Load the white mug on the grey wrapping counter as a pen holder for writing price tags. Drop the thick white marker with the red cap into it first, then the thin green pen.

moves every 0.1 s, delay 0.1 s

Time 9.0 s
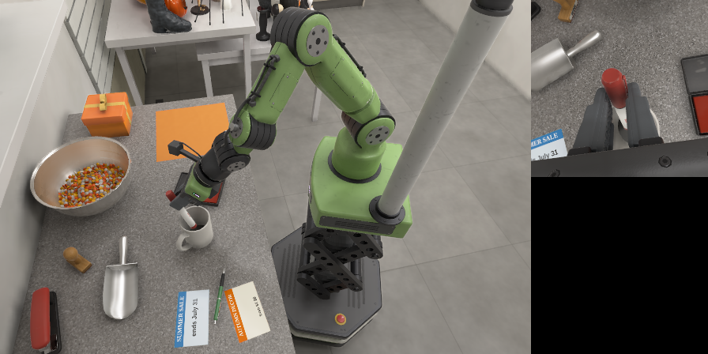C551 R449672365437578500511509599018e519578392

R511525497500499500500
R508518498
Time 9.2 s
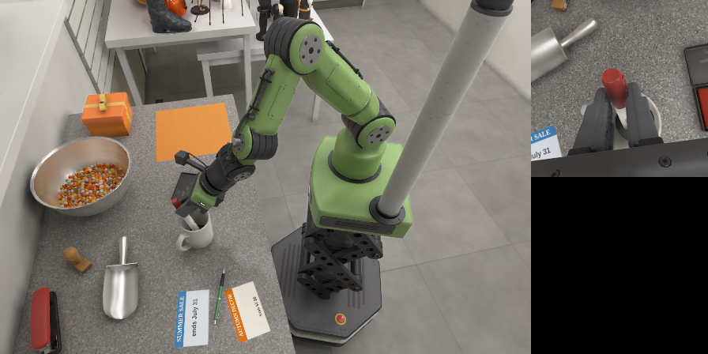C551 R452679364437578500511509599018e516581389

R506512500500500500512
R504505501
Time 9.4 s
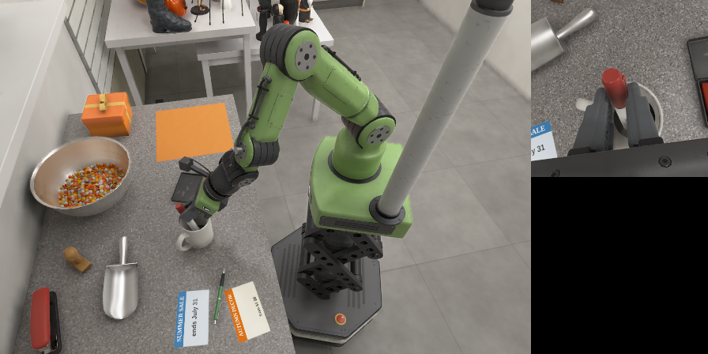C551 R453682364437578500511509599018e515583388

R502501500
hold
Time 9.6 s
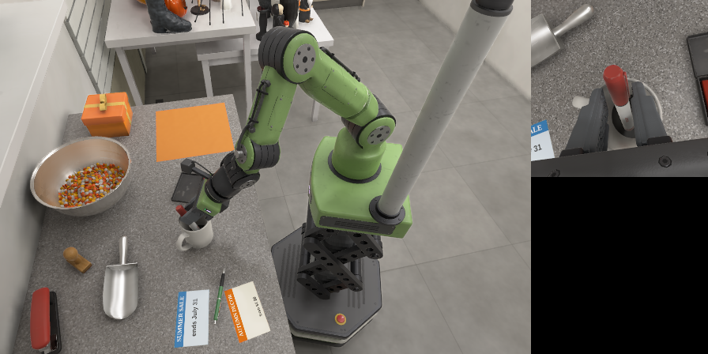C551 R453684364437578500511508599030e514584387

hold
hold
R504493501497501500500
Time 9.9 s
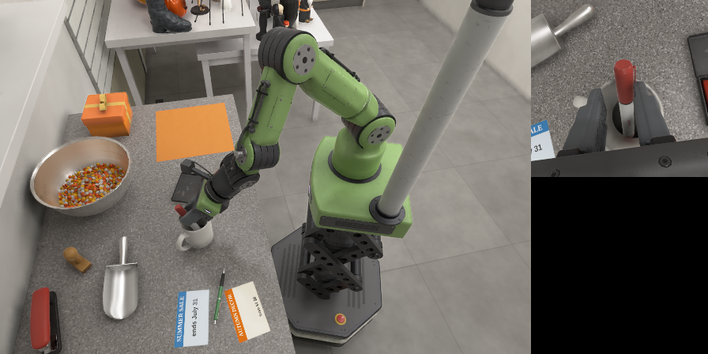C551 R453684364437578500511508599030e514584387

R507488500495502500500
R510484498491504499500
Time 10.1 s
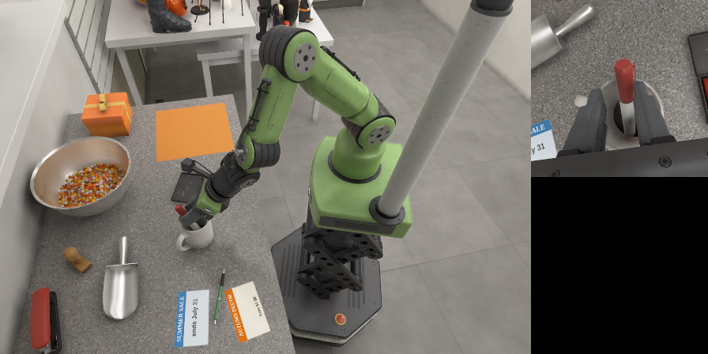C551 R454682363437578499512511599030e514584387

R512485496487506498500
R512486494484508497500
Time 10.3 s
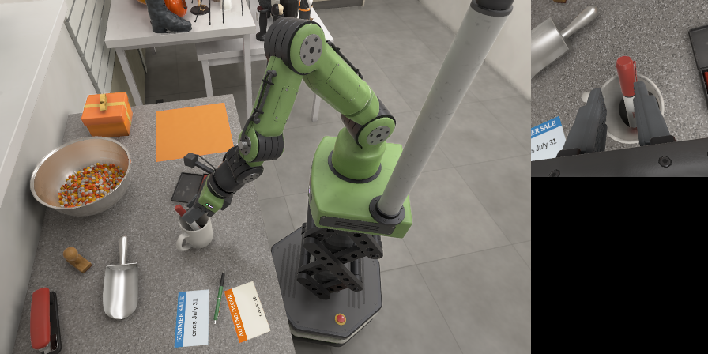C551 R456679363438578496515517597030e516581389

R513488492483508496500
R514490489482508495500
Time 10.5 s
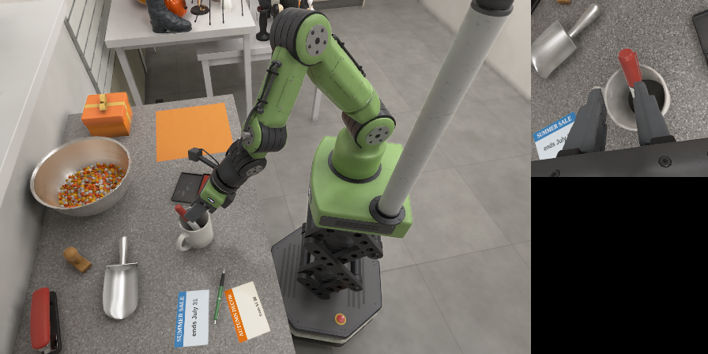C551 R458677362439578492520526595030e519578392

R515494487482509495500
R514498485483509494500
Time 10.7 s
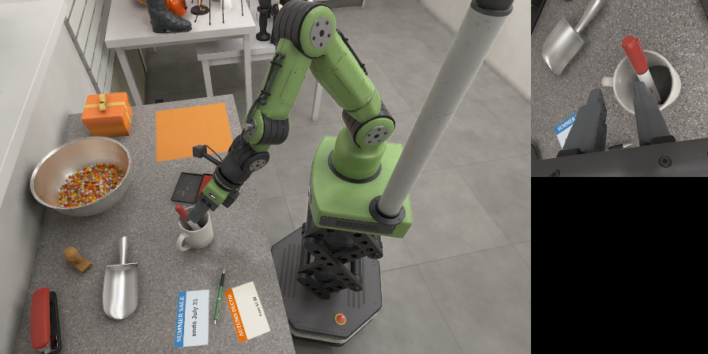C551 R461675359441579483528539588030e521576395

R513501484484509492500
R512504485484509491500
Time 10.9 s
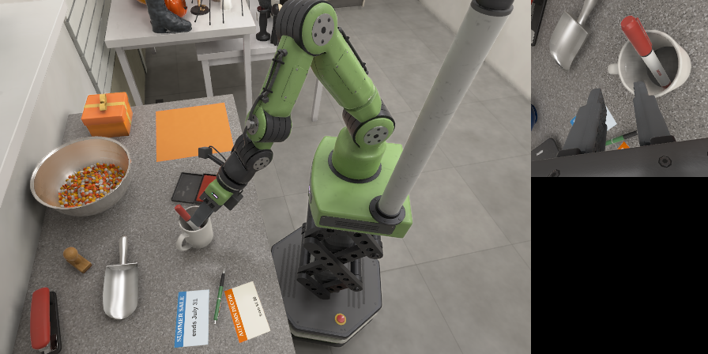C551 R464675355443579478536548580030e522576396

R512506486484509491500
R511508487485509491500
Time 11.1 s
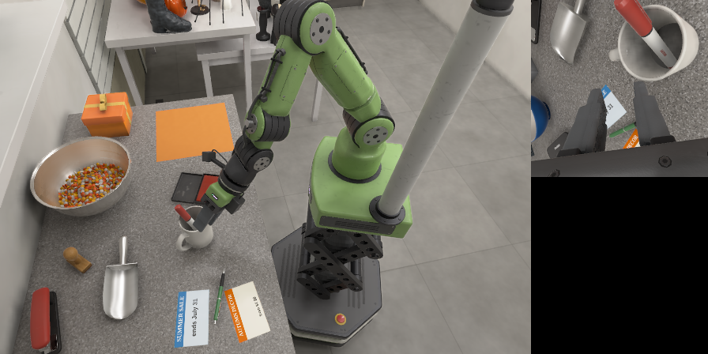C551 R465676353446580474542552574030e521576397

R510509486485509490500
R510511487486509488500
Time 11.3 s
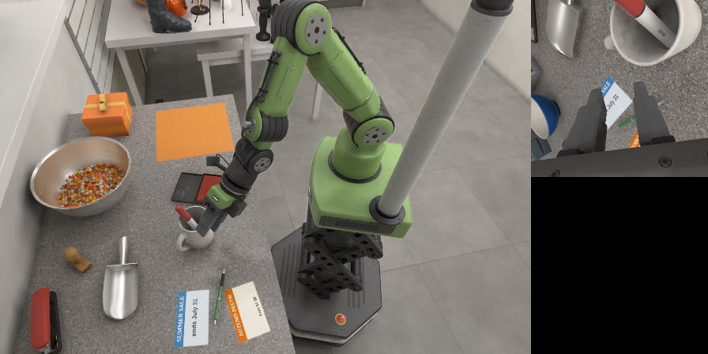C551 R468678349451581467552557563030e519577398

R509511488487510488500
R508512488488510487500
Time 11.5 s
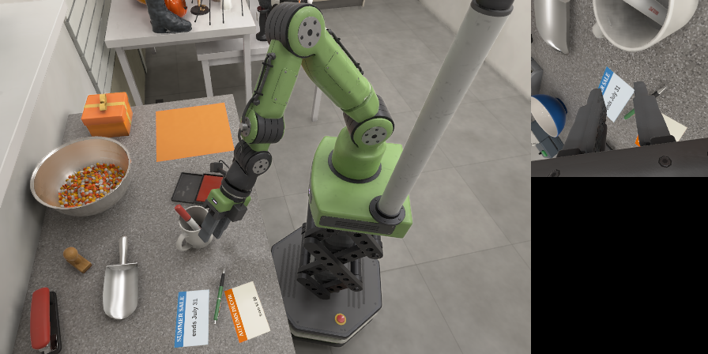C551 R470681346455581463561558553030e517579399

R508513488488510487500
R508513489489510486500
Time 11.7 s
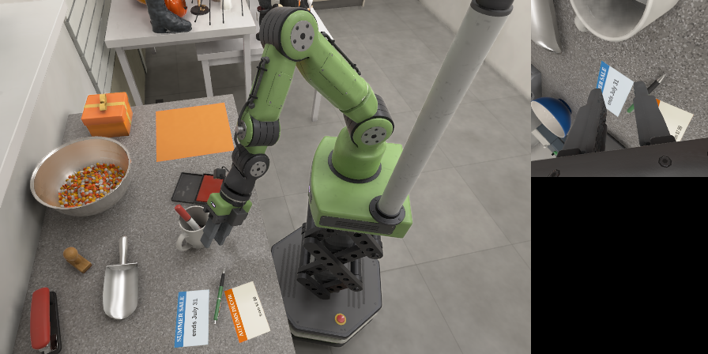C551 R471684344460582459570556544030e514581399

R507513490490510486500
R506514490491510485500
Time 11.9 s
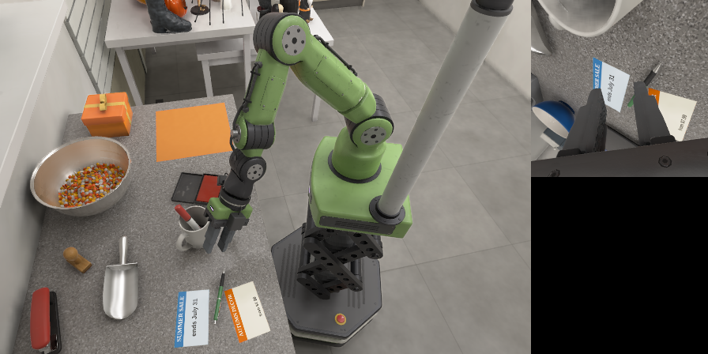C551 R472687341465582455579552534030e511584400

R506514491491510485500
R506514492492510485500
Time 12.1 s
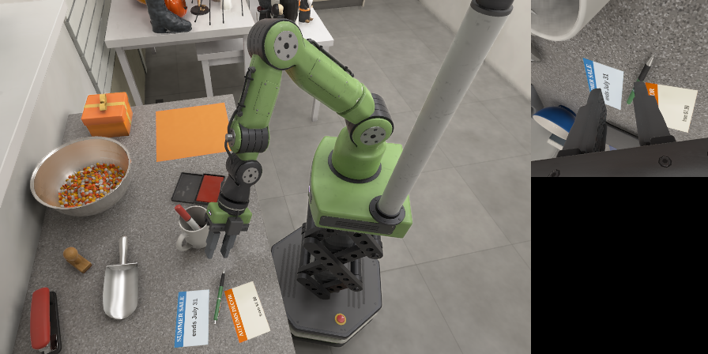C551 R473690339471583453586544525030e508587400

R505515492493510485500e484520505
R505515492495511484500e484520504
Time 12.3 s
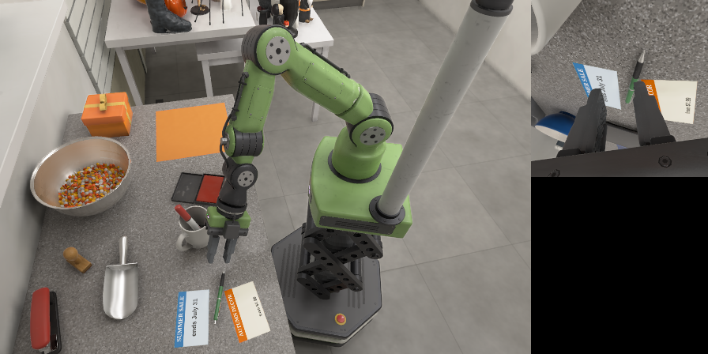C551 R475693337476583450592536516030e505590401

R504515493496511483500e486520503
R504513494496511483500
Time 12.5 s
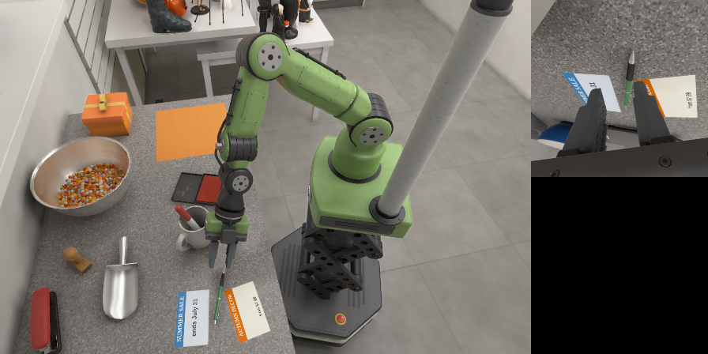C551 R475697335482584449597525507030e501595402

R503512496497511484500
R503507497498509487500
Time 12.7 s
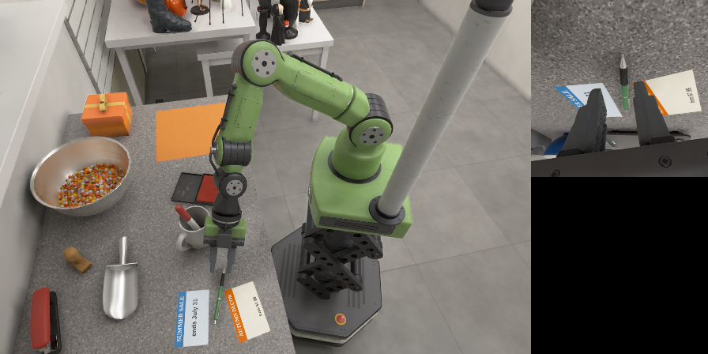C551 R476700334489585448599513499030e499599403

R503505498499507490500
R502502499499504494500
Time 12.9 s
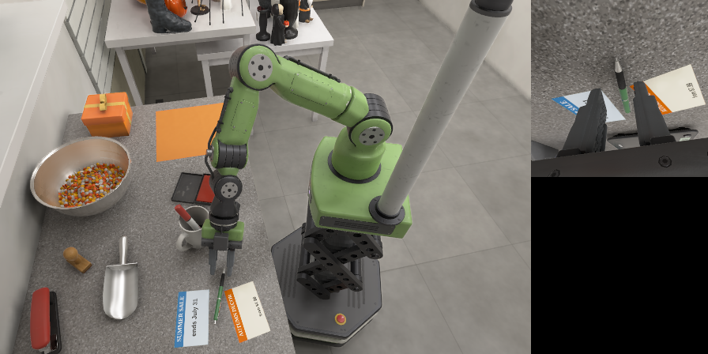C551 R476702333493585448600504493030e497601403

hold
hold
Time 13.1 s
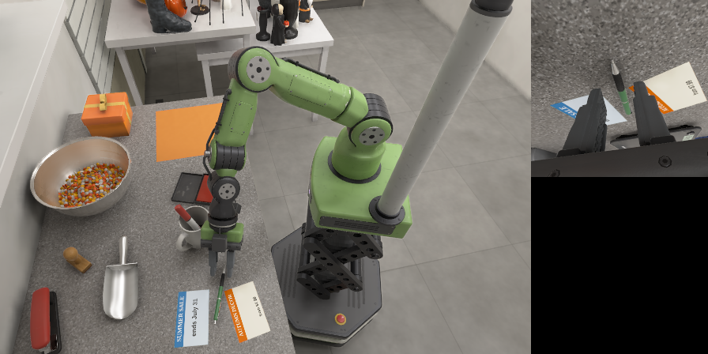C551 R476702333495585447600500490030e497602403

hold
R501503499
R501507496501499500500
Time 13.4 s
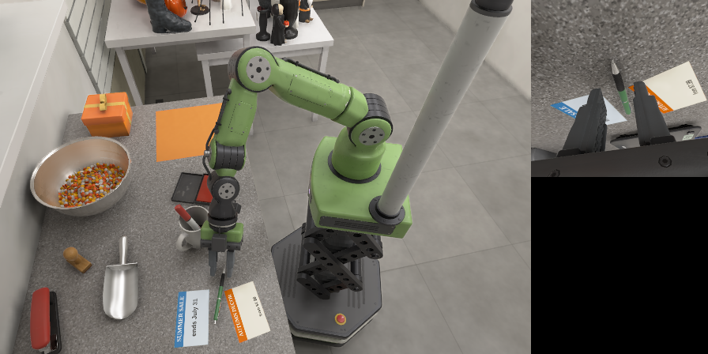C551 R476702333495585447600500491030e496603403

R501510496
R501509497500500500476
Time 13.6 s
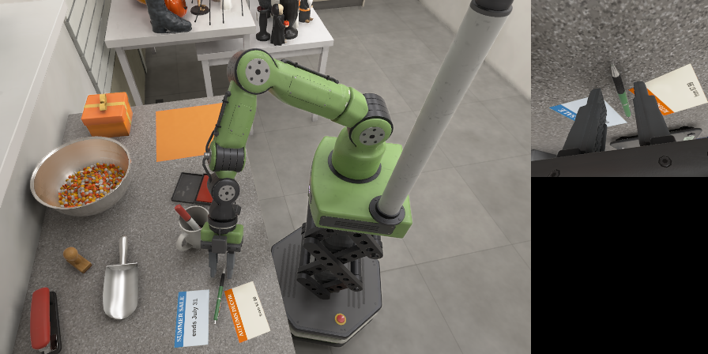C551 R476704332495585448600500491030e496604402

R501507499500500500500
R501504500
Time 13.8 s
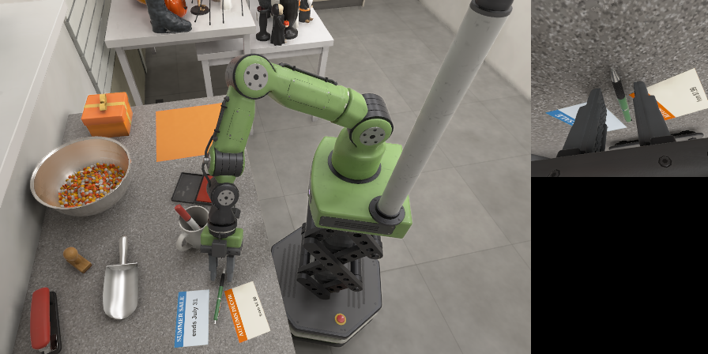C551 R476706331495585448600500491030e495606401

R501501500
hold
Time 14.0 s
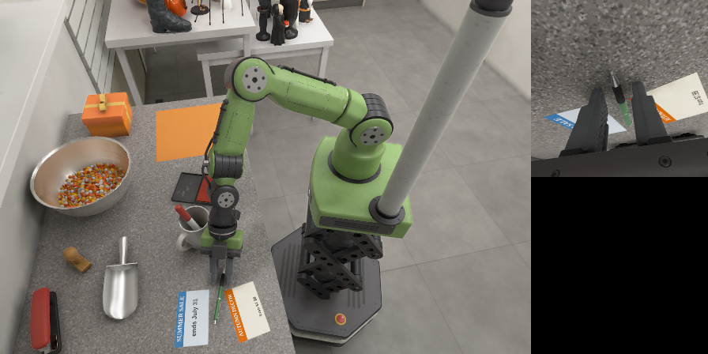C551 R476707331496585448600500492020e495607400

hold
hold
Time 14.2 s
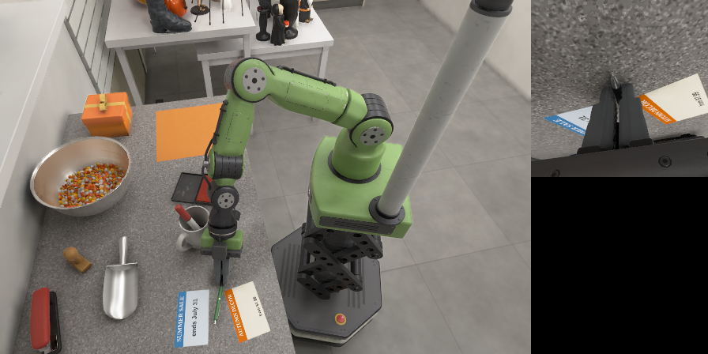C551 R476708331496585448600500491008e494607400

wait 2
R501489501500499502500
R500480501500498505500
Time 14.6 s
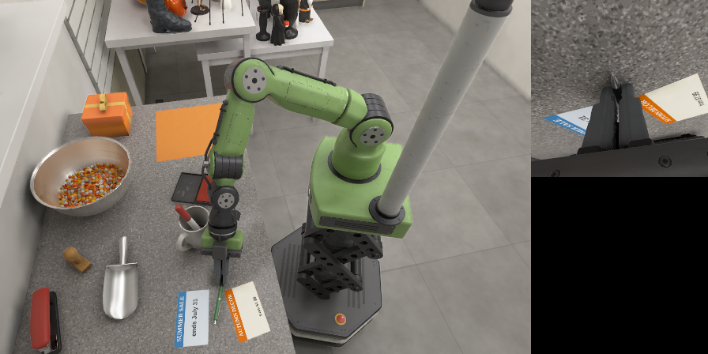C551 R476707331496585448600500492008e494607400

R499474502500496510500
R497474503501494513500
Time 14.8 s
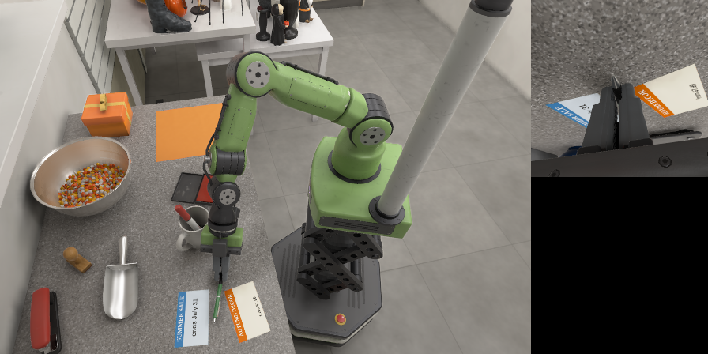C551 R476703331493585448600505493008e496604400

R496473504503492516500
R495473504504492517500
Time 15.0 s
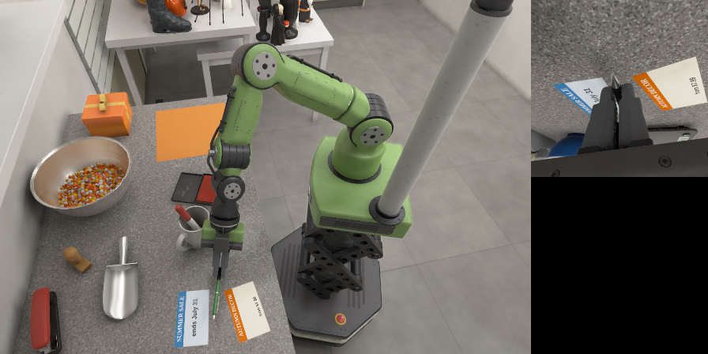C551 R475697332486585448599515498008e499599401

R494474505505492518500
R493474506506492517500
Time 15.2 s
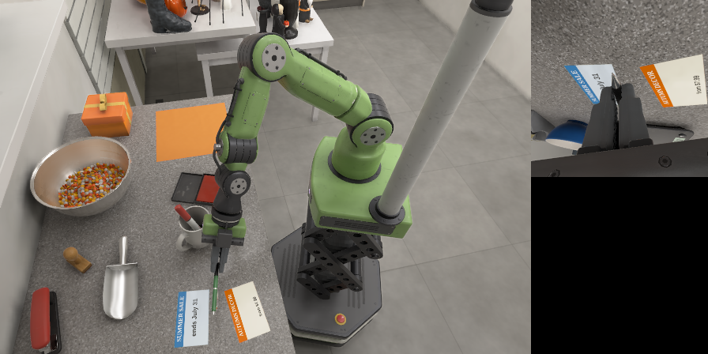C551 R474693332481584450597524503008e503593400

R493474507507492517500
R493475508509493517500
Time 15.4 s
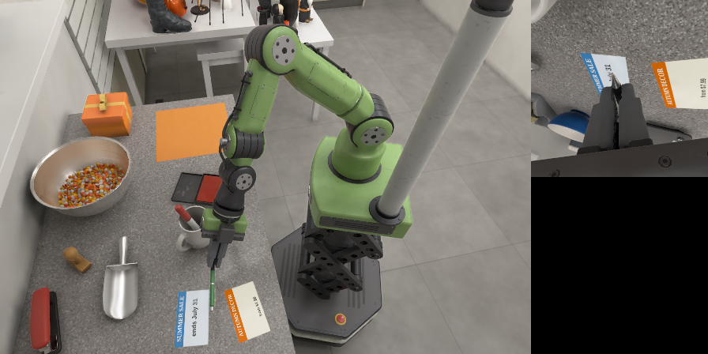C551 R472687334472583452592538512008e507589399

R492475509510493516500
R491475510511493515500
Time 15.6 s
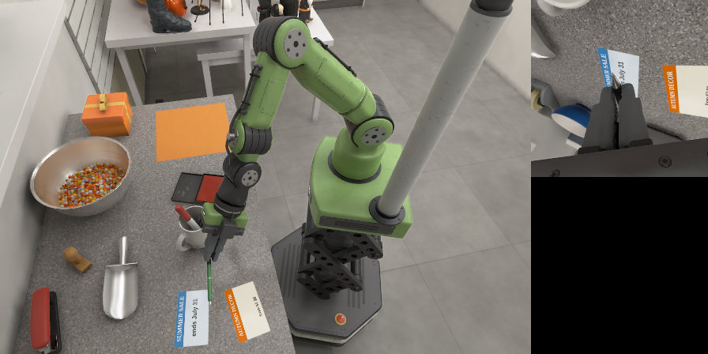C551 R470682335464582456586548519008e511584397

R490476511512493514500
R490477512513494514500
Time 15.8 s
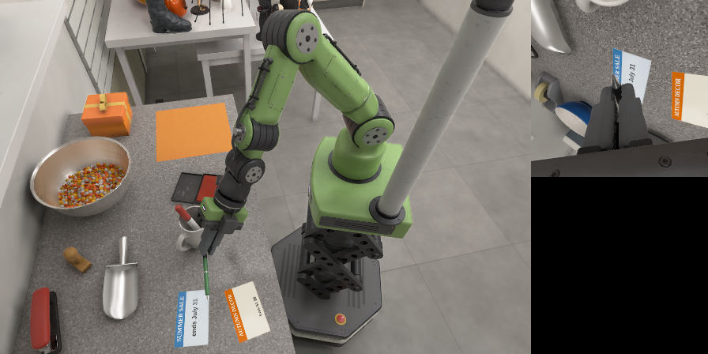C551 R468677337457581460579555528008e515581396

R489477513514494513500
R489478513516494511500
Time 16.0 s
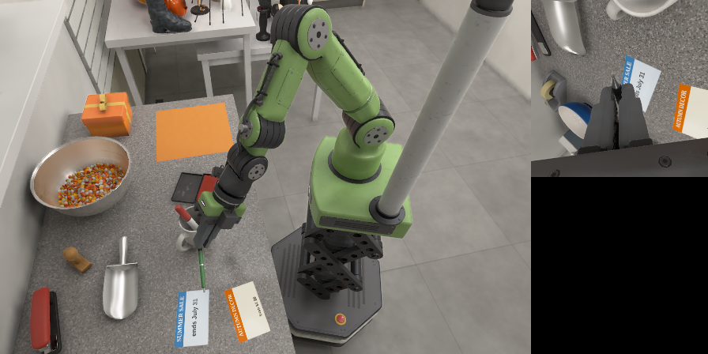C551 R466673339451580466572559536008e519578394

R488479514516494510500
R488479515517494510500
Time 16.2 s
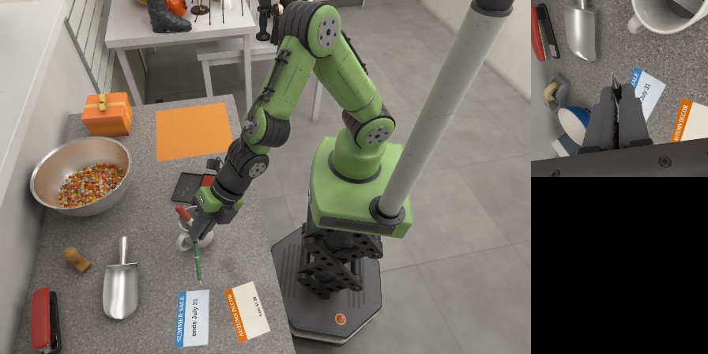C551 R464670341447580471567560544008e523576393

R488480516518494509500
R488481516518494507500
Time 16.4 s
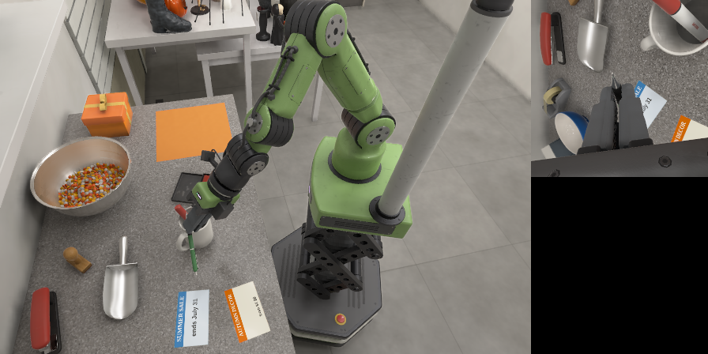C551 R461666344443579478561559554008e525574392

R487482517518495506500
R486482518519495505500
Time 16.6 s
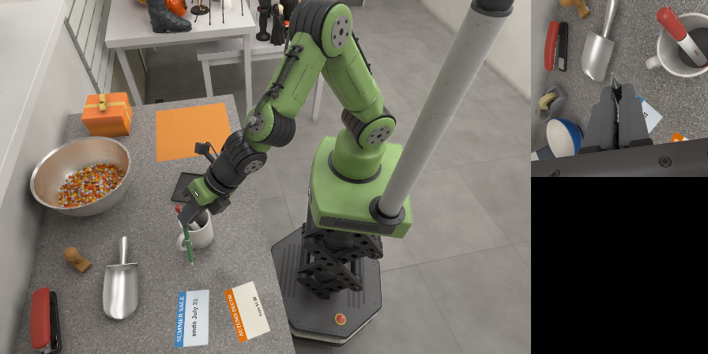C551 R458662347440578486555554564008e527574390

R486484519519495503500
R486485519519495502500
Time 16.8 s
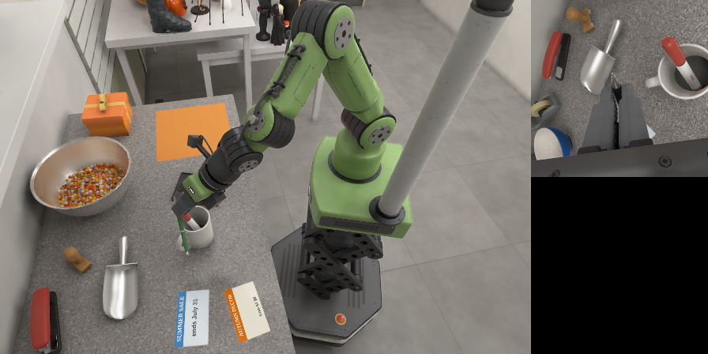C551 R454658352437577496550544575008e528574389

R485487520519495501500
R485490520520495500500
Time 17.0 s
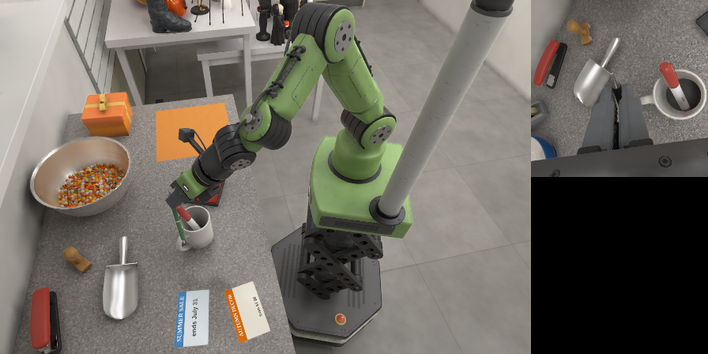C551 R451655356436577504546534582008e528574387

R487495519520496498500
R491500517519496497500
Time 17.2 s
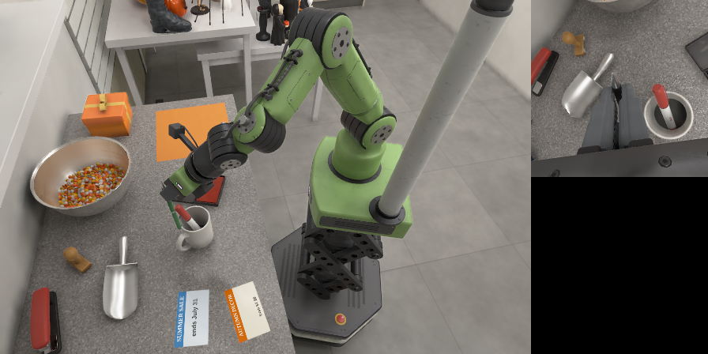C551 R448653360436576513543522587008e527575385

R496503512516497497500
R500505507513497497500
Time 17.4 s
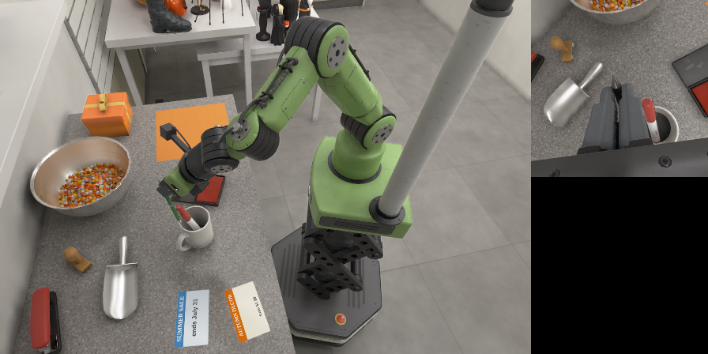C551 R446654363438575521541509591008e525578382

hold
hold
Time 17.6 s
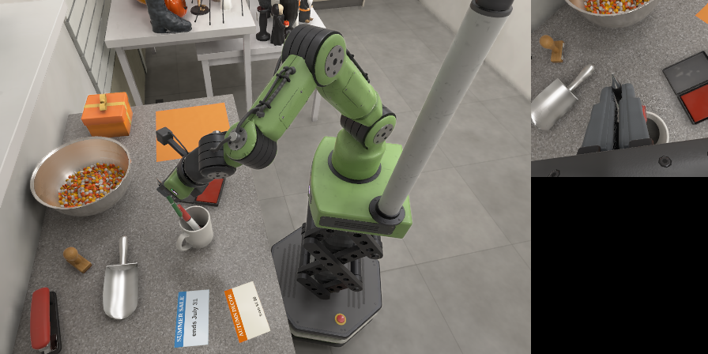C551 R446655363438575525540502592008e524580379

R501499502500500501500
hold
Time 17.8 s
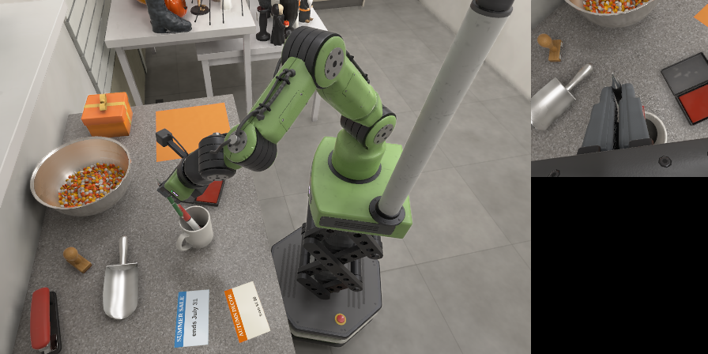C551 R446655363439574526540500592008e524580378

hold
R505507498
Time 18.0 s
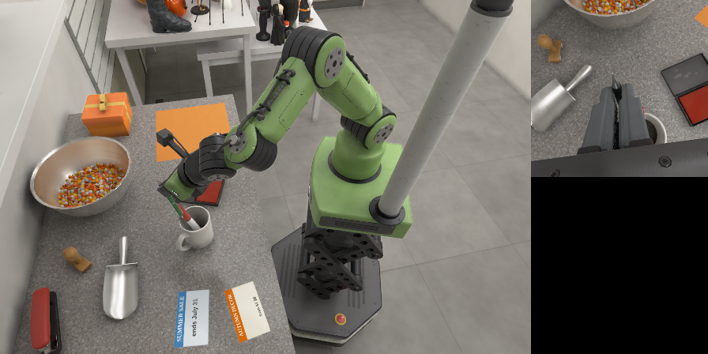C551 R446655364438574526539500592008e524580378

R509516496e493506496
R511526495
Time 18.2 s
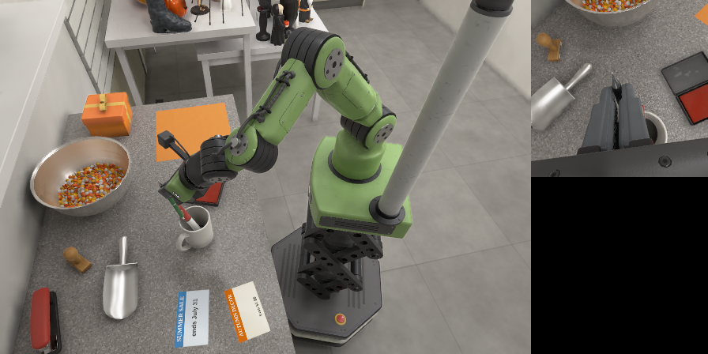C551 R447658363438574526540500592008e524580378

R511531496
R512535495500500499500
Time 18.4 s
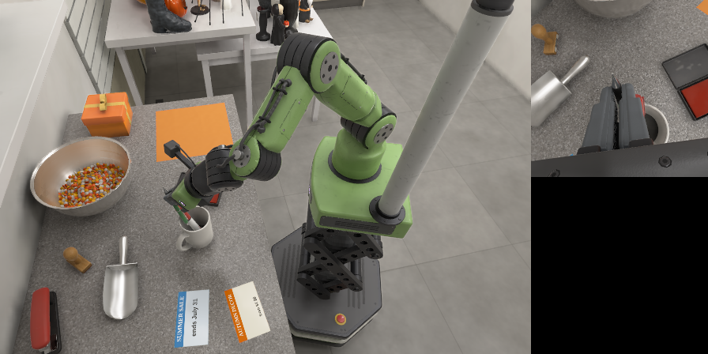C551 R448663362438574527540500592008e522582377

R512534496
R510531497
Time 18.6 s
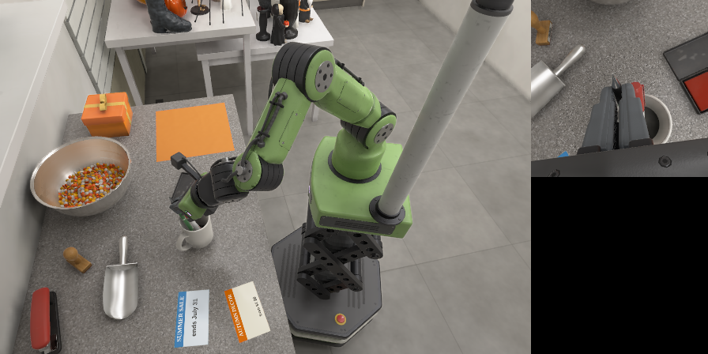C551 R450669361439574527540500592008e520585374

R509526498
R507518499
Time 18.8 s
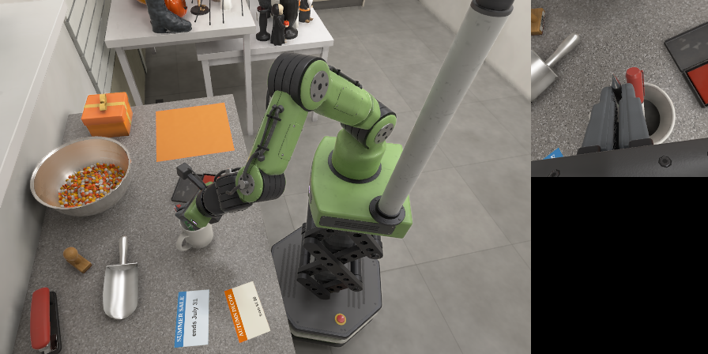C551 R452678360439574527540500592008e518588372

R505512499500500500512
R503505500
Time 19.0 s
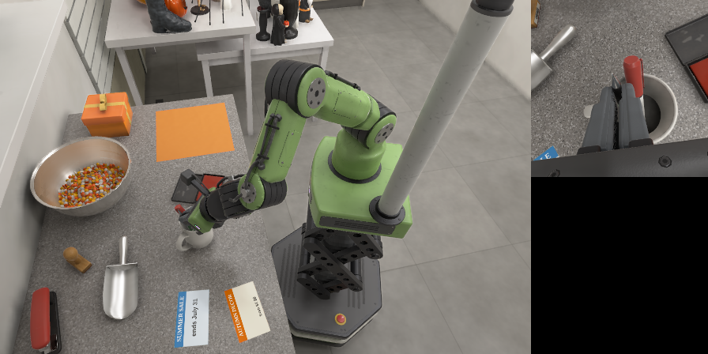C551 R453681360439574527540500592008e517590370

hold
hold
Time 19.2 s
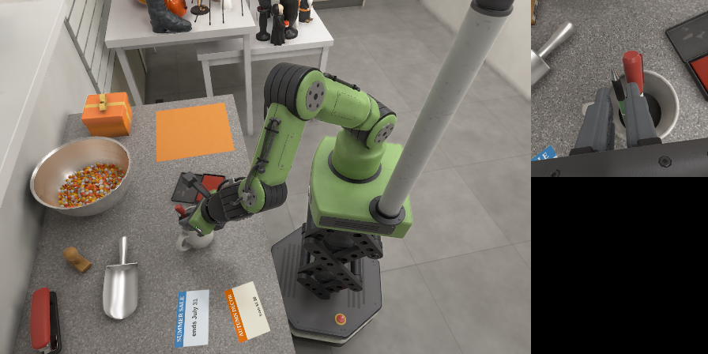C551 R454682360439574527540500592020e516591370

hold
hold
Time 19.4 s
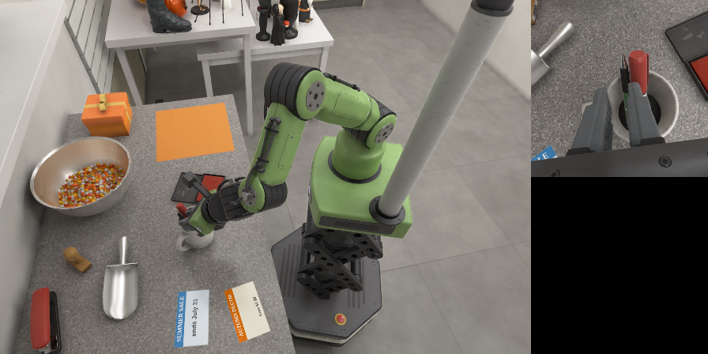C551 R454682360439575527540500592020e516591370

R506489498
R512478496500500500540
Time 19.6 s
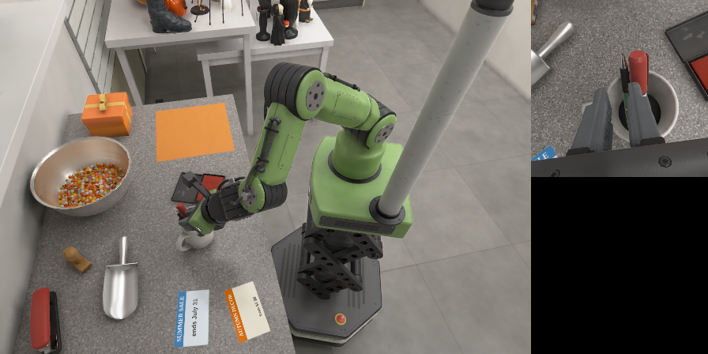C551 R454682360439575527540500592020e516591370

R519467493500500501540
R522461493500500501540
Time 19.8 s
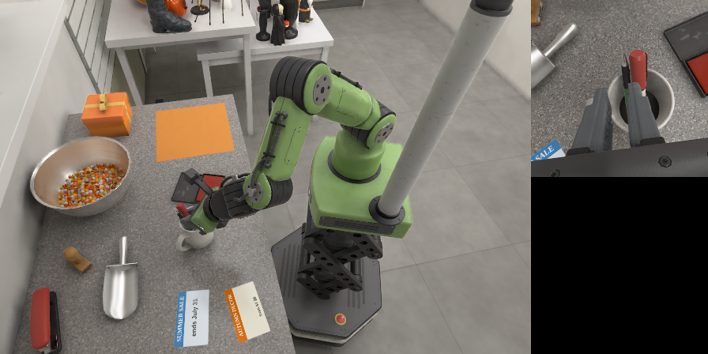C551 R457677358439574527540500592020e519588370

R521461492500500500540
R519463493500501499540
